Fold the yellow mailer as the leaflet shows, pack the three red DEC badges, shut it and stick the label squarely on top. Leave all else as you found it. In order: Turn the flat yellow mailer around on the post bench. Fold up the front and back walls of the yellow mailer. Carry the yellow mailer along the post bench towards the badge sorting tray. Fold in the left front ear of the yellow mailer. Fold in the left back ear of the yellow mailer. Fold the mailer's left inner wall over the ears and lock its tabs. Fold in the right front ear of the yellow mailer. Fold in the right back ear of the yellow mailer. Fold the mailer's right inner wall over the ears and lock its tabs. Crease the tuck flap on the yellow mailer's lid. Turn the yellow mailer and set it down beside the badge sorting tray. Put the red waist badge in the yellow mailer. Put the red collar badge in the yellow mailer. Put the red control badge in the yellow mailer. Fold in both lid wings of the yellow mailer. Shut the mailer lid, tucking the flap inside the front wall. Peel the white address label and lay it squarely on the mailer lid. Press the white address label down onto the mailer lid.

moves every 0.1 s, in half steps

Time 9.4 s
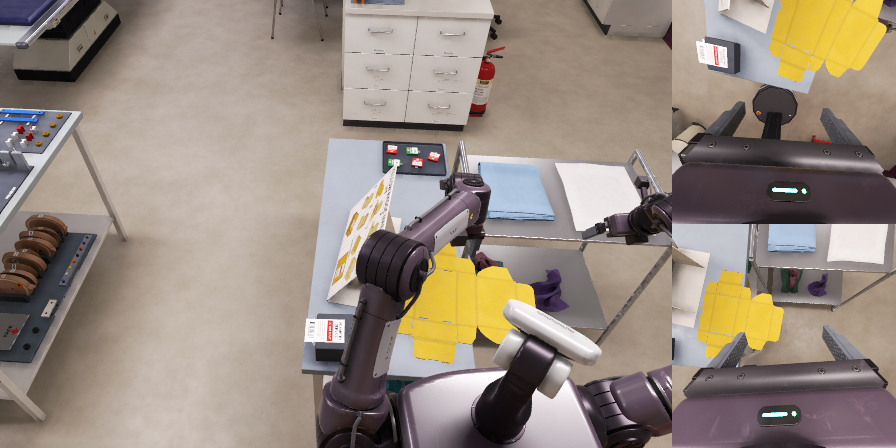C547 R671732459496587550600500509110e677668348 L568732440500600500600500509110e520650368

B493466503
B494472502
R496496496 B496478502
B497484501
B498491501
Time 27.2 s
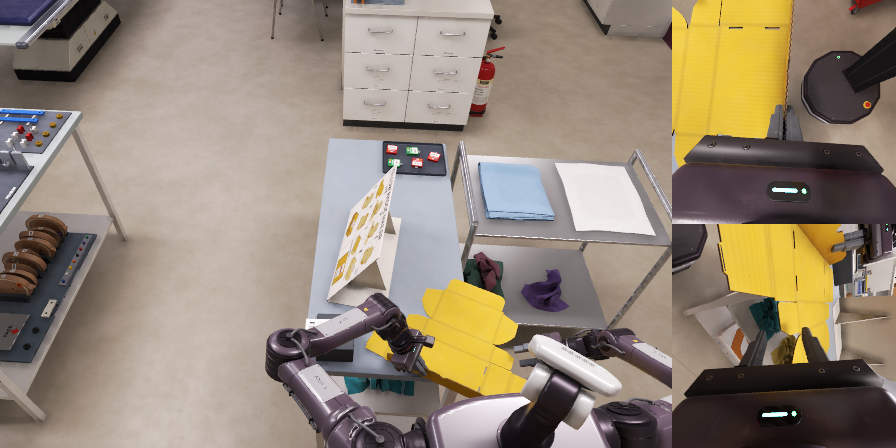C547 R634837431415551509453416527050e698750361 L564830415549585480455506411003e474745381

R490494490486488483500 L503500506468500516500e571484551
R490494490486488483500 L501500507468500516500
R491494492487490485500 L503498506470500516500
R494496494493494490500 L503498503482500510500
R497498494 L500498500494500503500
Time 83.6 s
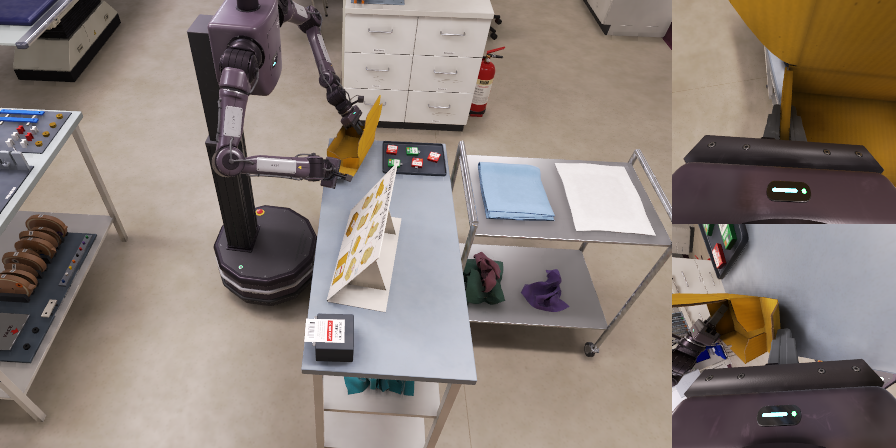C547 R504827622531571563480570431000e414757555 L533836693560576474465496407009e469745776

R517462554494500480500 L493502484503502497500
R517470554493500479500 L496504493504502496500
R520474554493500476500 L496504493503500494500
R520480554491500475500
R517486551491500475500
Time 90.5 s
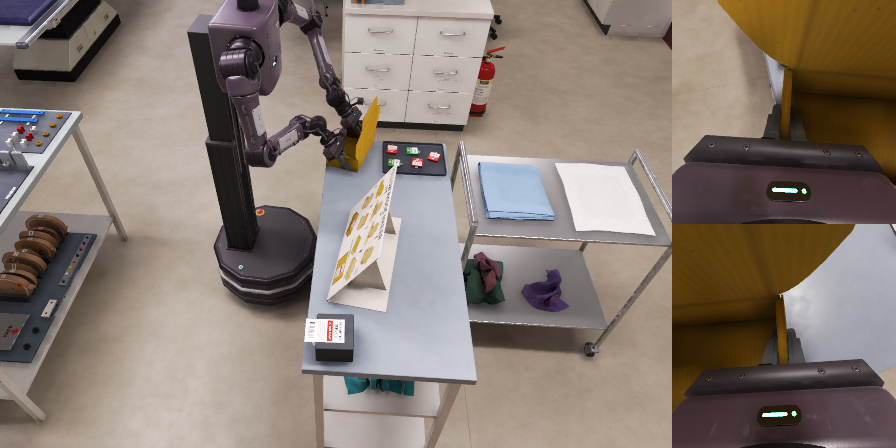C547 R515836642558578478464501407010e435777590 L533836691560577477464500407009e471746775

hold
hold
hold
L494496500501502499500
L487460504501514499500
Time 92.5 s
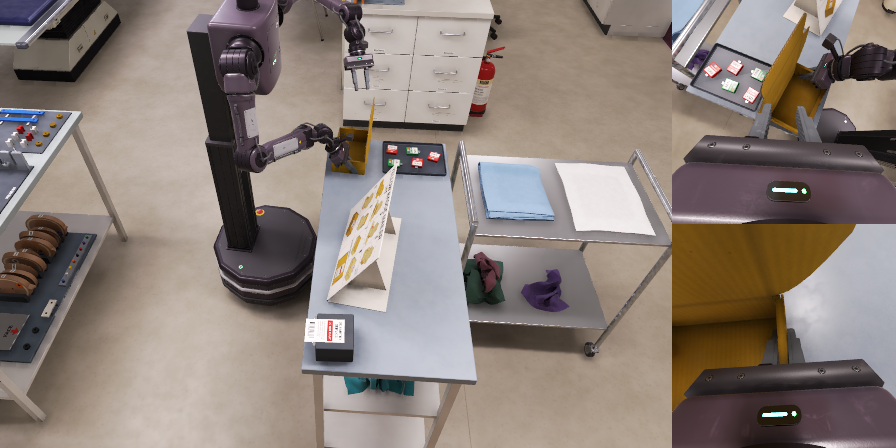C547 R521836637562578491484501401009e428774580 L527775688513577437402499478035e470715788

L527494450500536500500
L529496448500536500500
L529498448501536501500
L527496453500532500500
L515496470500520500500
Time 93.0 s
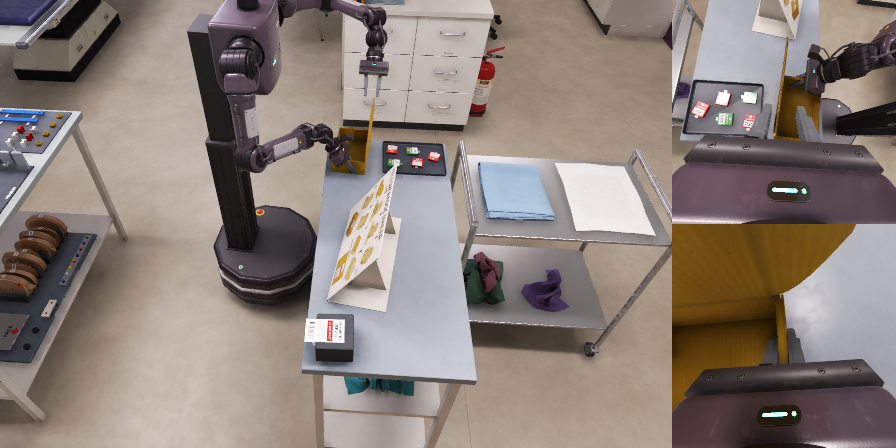C547 R521836637562578491485501401009e428774580 L535774675491577436401498512035e490721773

hold
hold
R500508494497498497500
hold
hold
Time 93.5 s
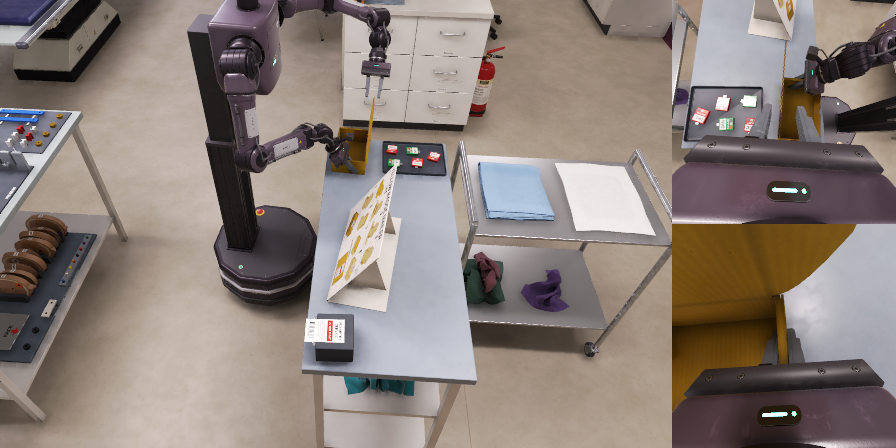C547 R521836637562578491485501401009e428774580 L536774674489577437401498515035e492721771

hold
hold
L500520483
L500540466
L500546460
L500542463
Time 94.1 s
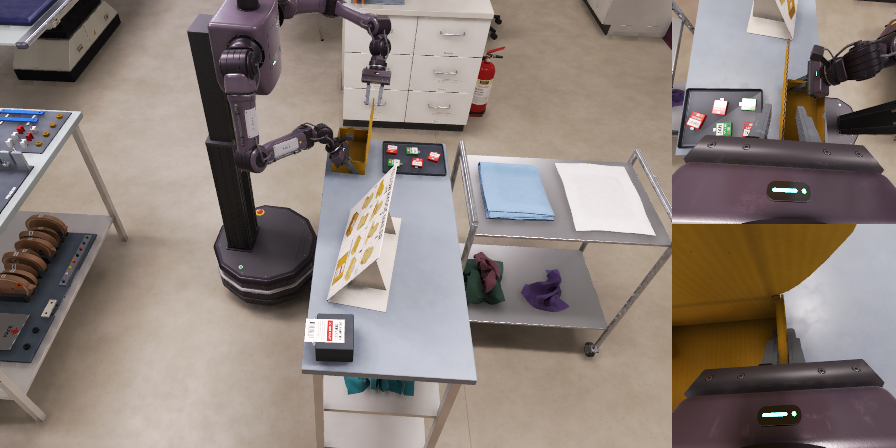C547 R521836637562578491485501401009e428774580 L536781668489577437401498515035e494724767

L498524479
L499506493
hold
hold
L499498499500500500465
hold
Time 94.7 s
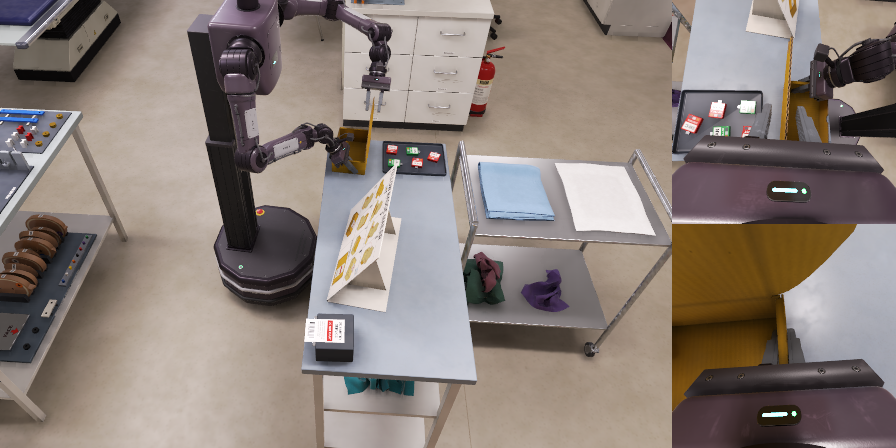C547 R522836637561578491485500401009e428774580 L536784666489577437401498515035e495726765

hold
hold
L497500497
hold
L499500499499500496500
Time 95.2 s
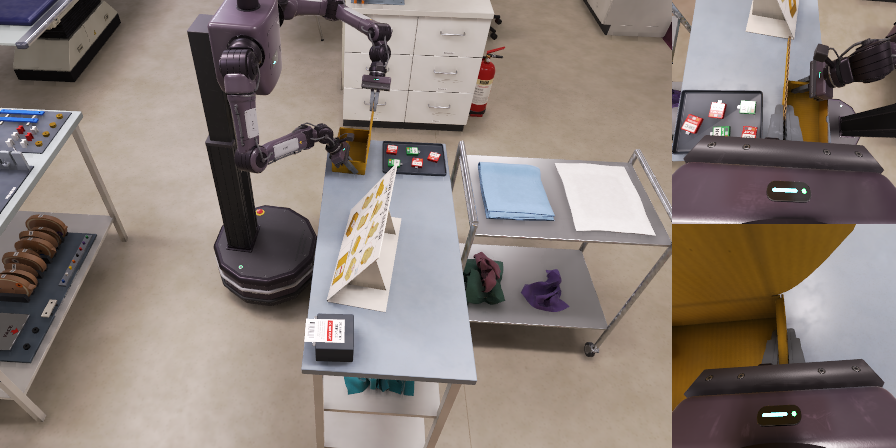C547 R522836637561578491485500401009e428774580 L536784666489577437401498515002e495726765

L500500497497500483500
L501502499497500469500
L503502497496500462500
L504504499494500460500e468498533
L506504497494500460500
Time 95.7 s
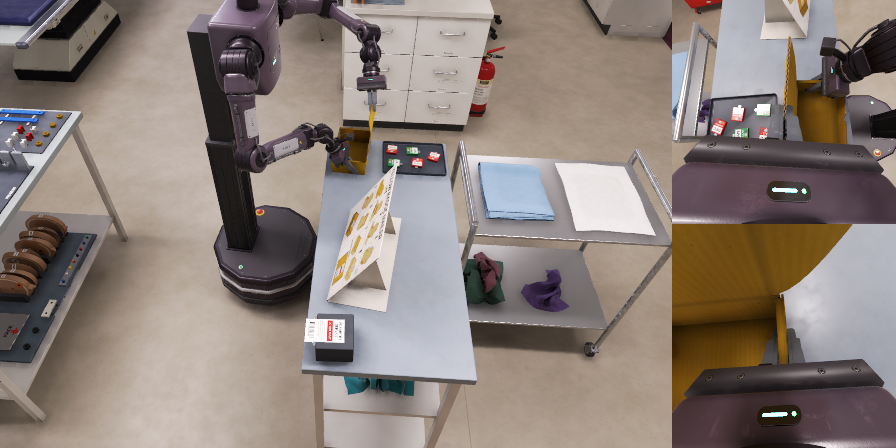C547 R522836636561578491485500401009e428774580 L536784666508574434404524515002e488726773

L506506497496500459500
L506508497496500459500
L507508499494498460500
L506510497494498460500
L506510497494500460500
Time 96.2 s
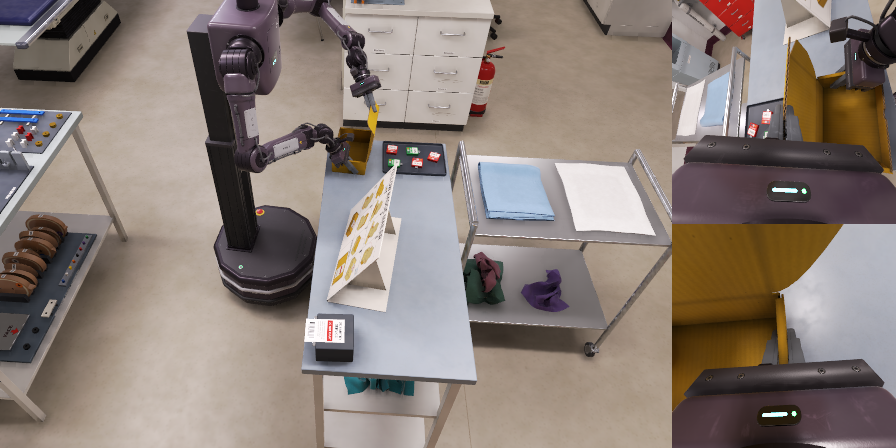C547 R522836636561578491485500401009e428774580 L537786665532564430417555513002e479728779

L506510497494500460500
L506512497494500460500
L506512497496500462500
L504512499496498462500
L506512497496498462500
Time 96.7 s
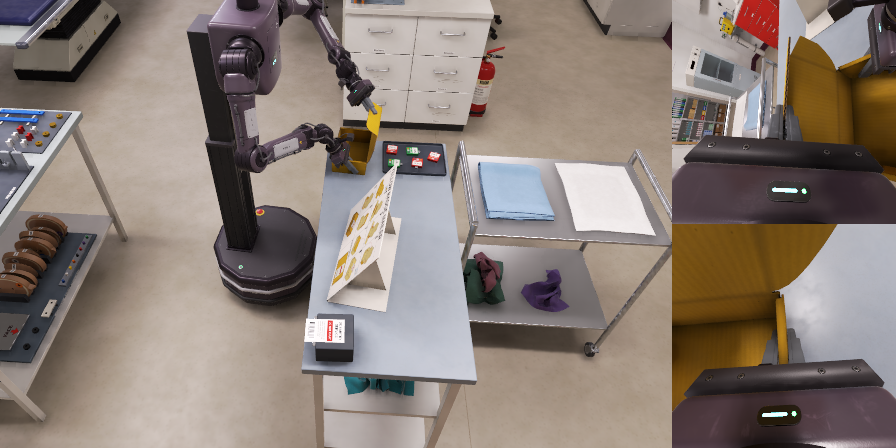C547 R522836636562578491485500401009e428774580 L538788665552544427443582509002e472733781

L507514499496498462500
L510516499496498462500
L513516496496498462500e503538477
L514518497497498463500e507538473
L516518496496498465500
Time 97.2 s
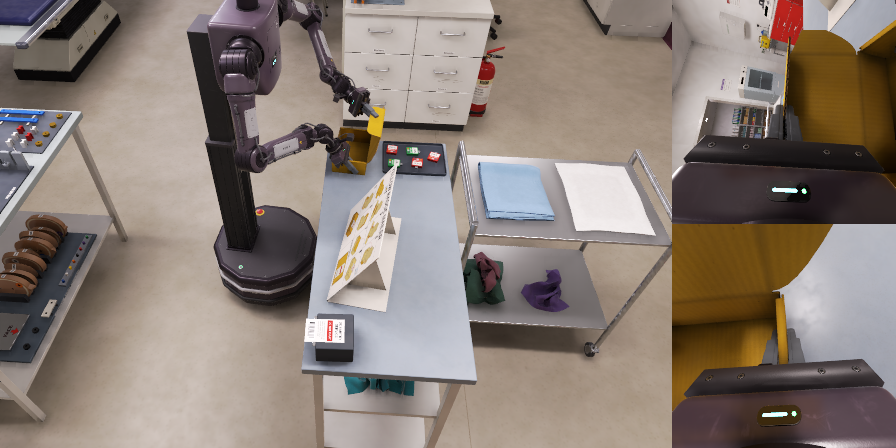C547 R522836636562578491485500401009e428774580 L541792665564515425480598503002e471742777

L517520497496498462500
L514518497496498462500
L513518499496498465500
L510516499496498467500
L503506500499498490500
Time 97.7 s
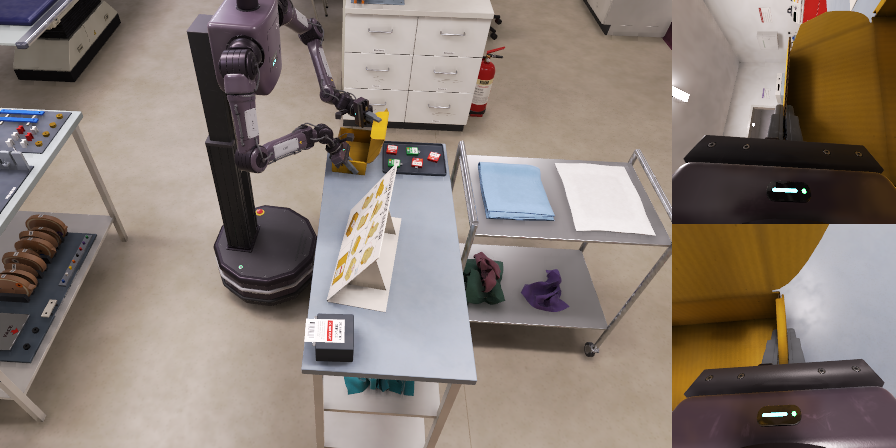C547 R522836636562578490484500401009e428774580 L544796664564488424515599497002e471755766

L493494501503498517500
L483486503506498531500
L480484503506498534500
L482484502506498537500
L482484502506500537500
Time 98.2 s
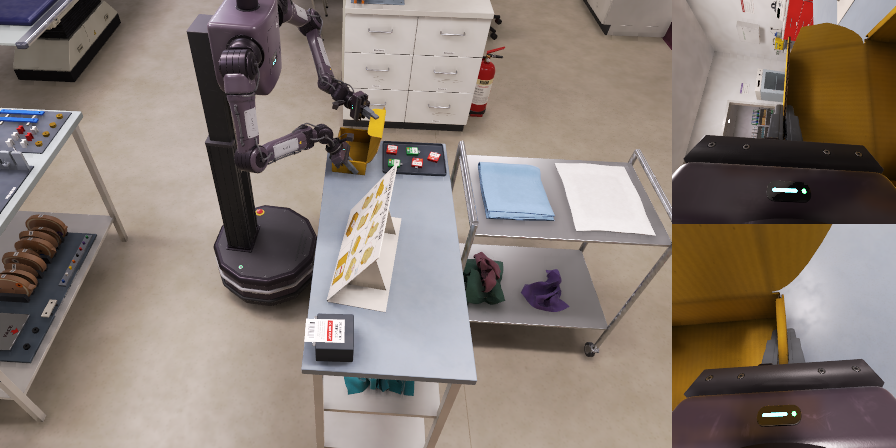C547 R522836636562578491485500401009e428774580 L541793665566509425488599502002e470745775

L482484502506500537500
L482486502506500537500
L482486502504500535500
L483488500504500533500
L489492500503502520500
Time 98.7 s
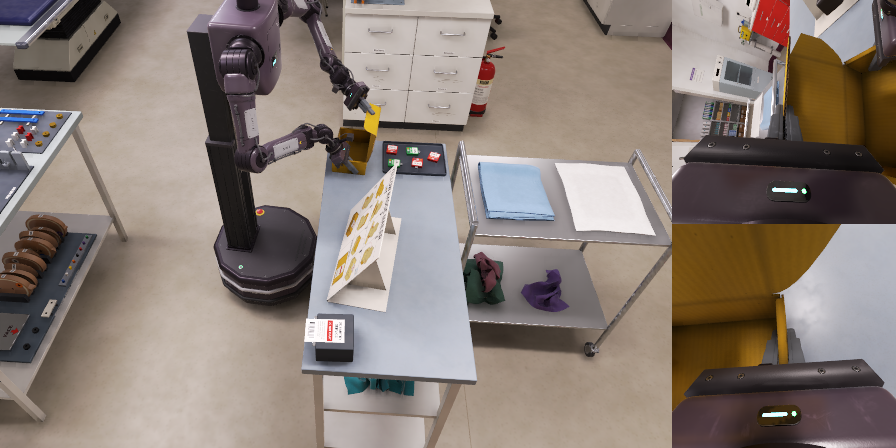C547 R522836636562578491485500401009e428774580 L536789666558535427455589507002e470735782

L496496499501502507500
L499500499
L499500499
L499500499500500500540
L499500499500500500540
L499500499500502500540
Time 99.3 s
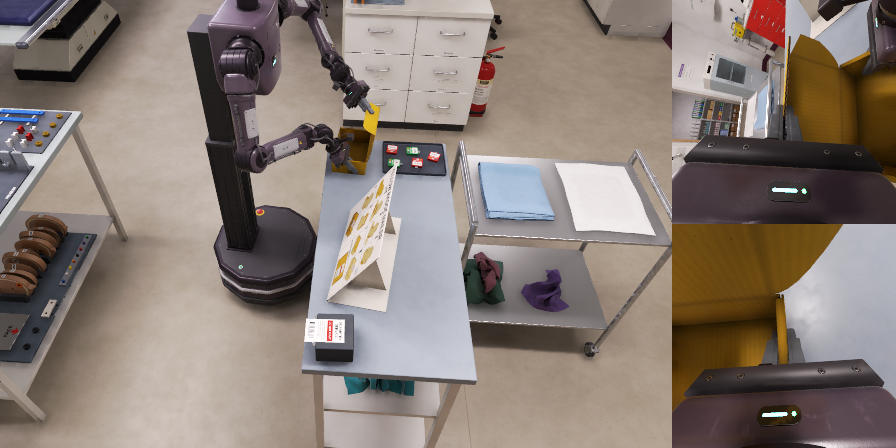C547 R522836636562578491485500401009e428774580 L535788666557538427452587507002e470734782

L499500499500502500540
L499498499500500500540
L499498499500500500537
hold
hold
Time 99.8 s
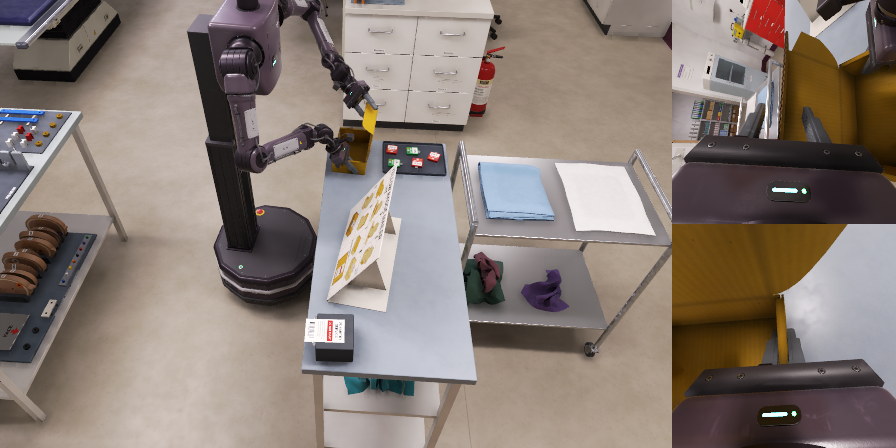C547 R522836636562578491485500401009e428774580 L535788666557538427452587508060e470734782

hold
hold
L494496503
L473482527
R499504499 L454472553499498501500
R499488499 L466488545497488509500
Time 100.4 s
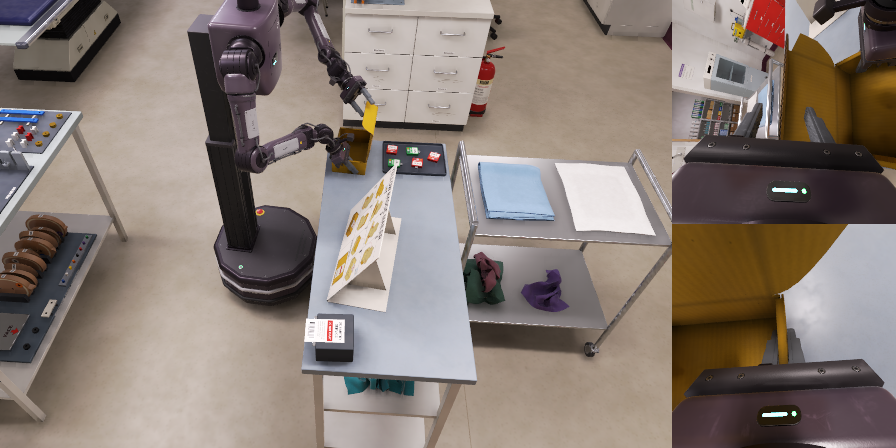C547 R522836636561578491485500401009e428774580 L531785672557538427451587507060e465727787

R499470499 L492508523496476518500
R504458496500500497500 L503518511497470523500e510504496
R508462491 L506520511497470523500e513506493
R515474484 L503520511497470523500e507514493
R523482480 L500524514496470524500
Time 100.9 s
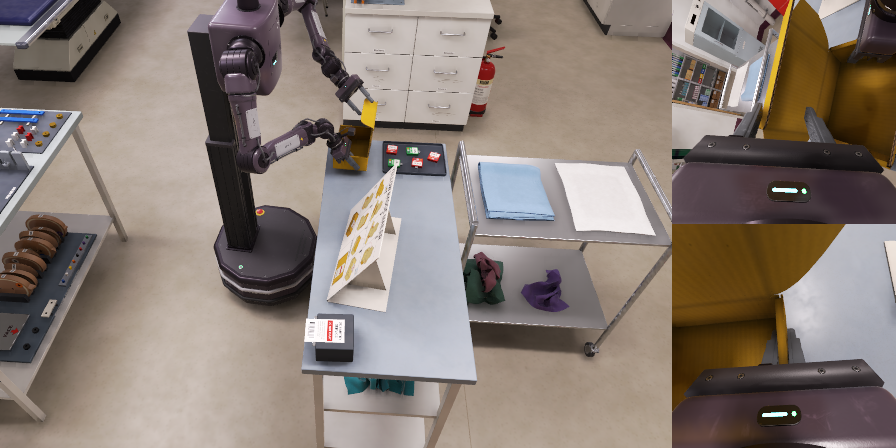C547 R524829634562578489486497401010e430773577 L531789677566548442435576489061e465728787

R527488476 L500526517496470524500
R530492473 L499526516499470524500
R531494472508500497500 L497526514499470524500
R530494473 L499526516497468525500
R520496483e487502501 L499526513497470525500
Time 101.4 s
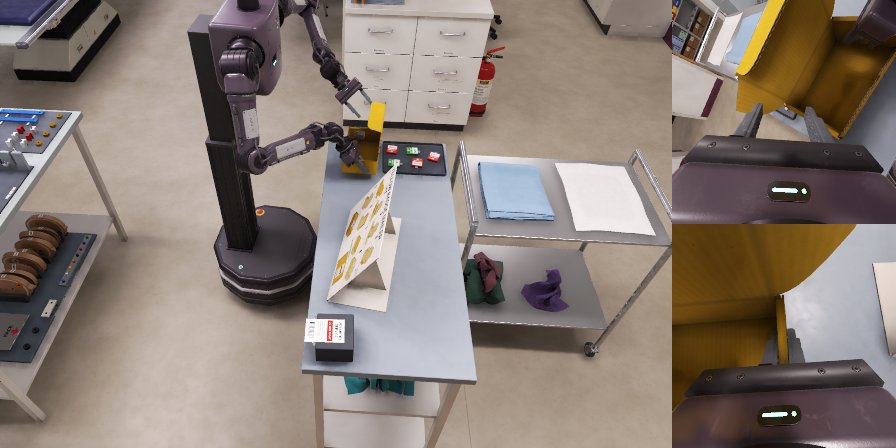C547 R532827627563577489486498401010e428773577 L531795681568560457427561469060e467732785

R508500489e499498499 L499522513497470523500
R504500493 L499522513497470523500
L499522513496470524500
L496520513496470524500
L496520513497470525500
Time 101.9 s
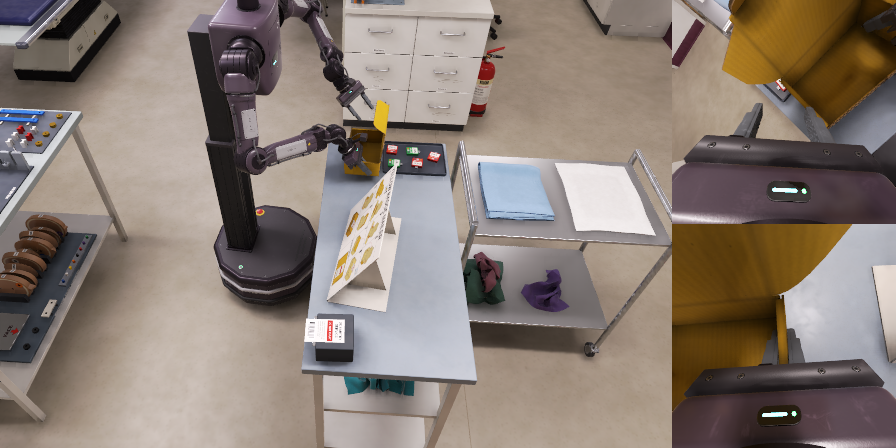C547 R534827625563577491486500401009e428772577 L532801685562574474428543446060e470736781

L496522513497470525500
L496522516497470523500
R499498499501500499500 L494522514497470523500e522536460
L494520511497470523500
L494520511496470524500
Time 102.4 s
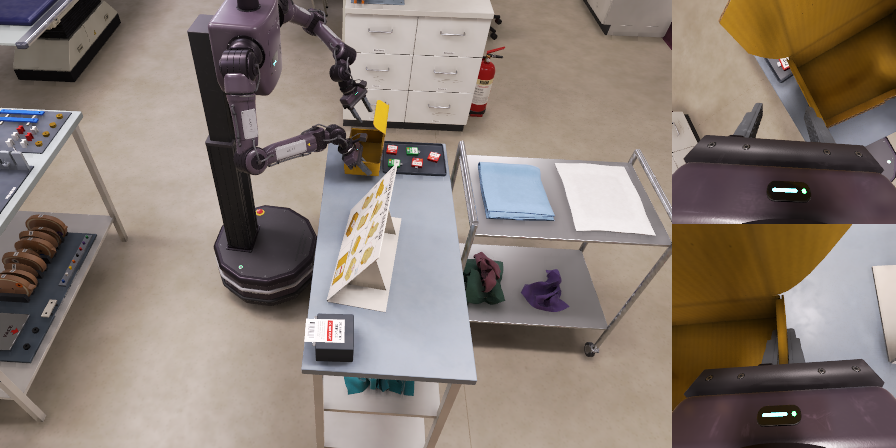C547 R534827625563577491486500401009e428773577 L531808689549587489440524423060e475746771

L493522513497470525500
L493520513499470524500e535506464
L494518511497470523500e544484473
L494518511496470524500e542478480
L494520511496470524500e540476483
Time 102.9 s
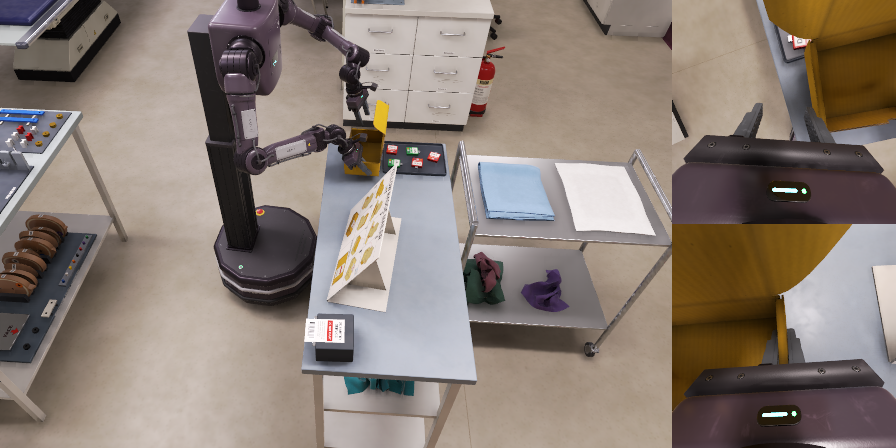C547 R534827625563577491486500401009e428772577 L530813692529596497461509408060e484747763

L494518511497470523500e535474484
L493518510497470523500e531474486
L493518510496470524500e530474487
L494516509497472523500e525476489
L497508506499484513500e517486489
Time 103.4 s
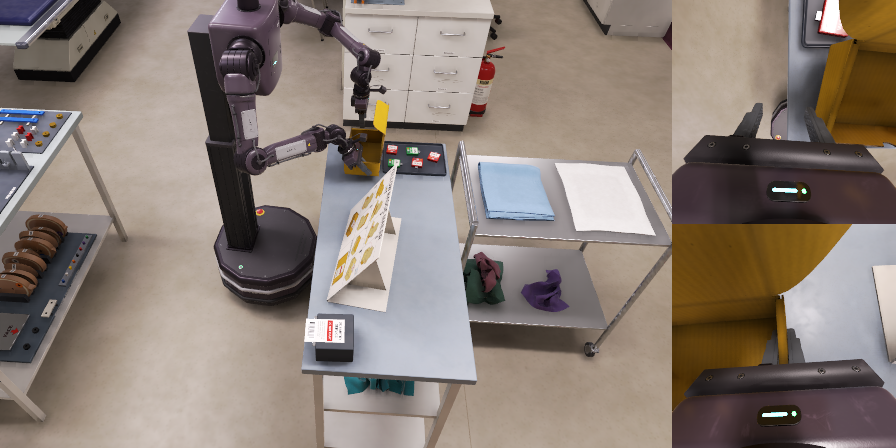C547 R534827625563577491486500401009e428772577 L529819695507600500488501401060e492740760

hold
hold
hold
L497498500
hold
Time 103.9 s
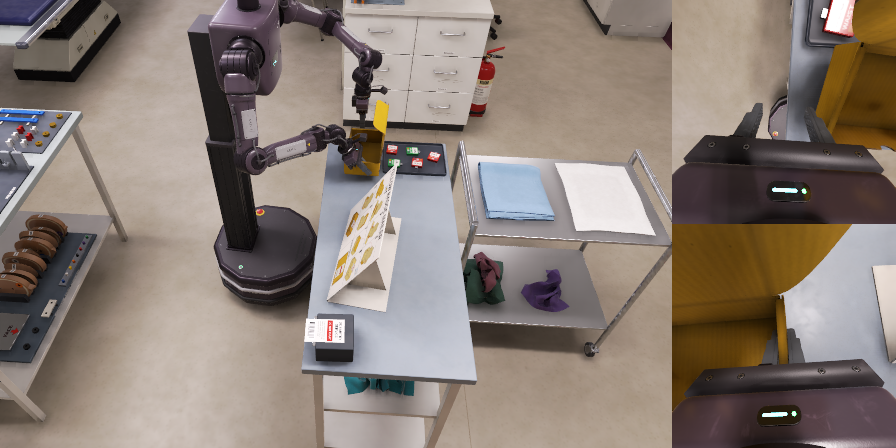C547 R534827625563577491486500401009e428772577 L529819696506600500490500401060e492739760

hold
R499498499
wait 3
B500501498
B499505494
B499510487
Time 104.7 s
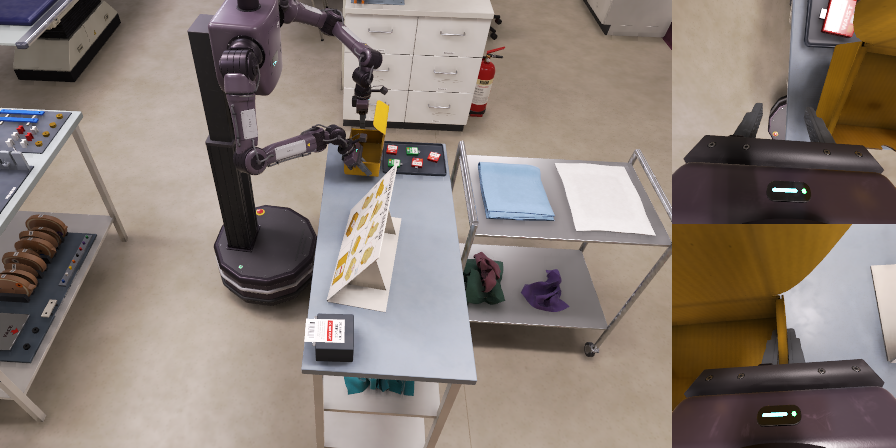C547 R534827624563577491485500401009e427772577 L529819695506600500489500401060e493739760

B498516480
B498522474
B497528469
B497532463
B497536456
